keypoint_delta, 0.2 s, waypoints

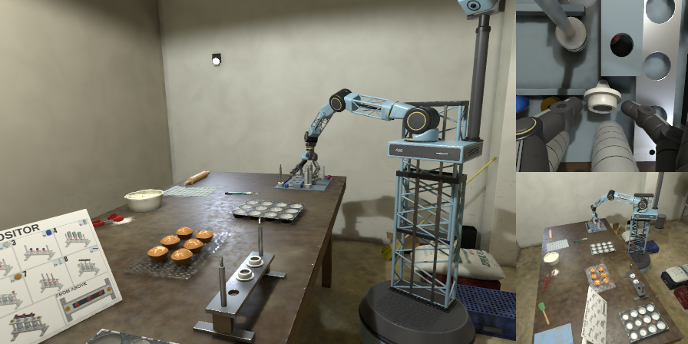R 355 520 2400, -10 97 -21, -92 -1 39, 54, tips 0 -40 176, 30 124 158, 0 37 178, -30 122 160. Base. Camera 566, -1 20 98, 100 3 0

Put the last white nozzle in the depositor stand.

R500500500490500504511500495t500507500i500500500m500493500r500504497 B500500500
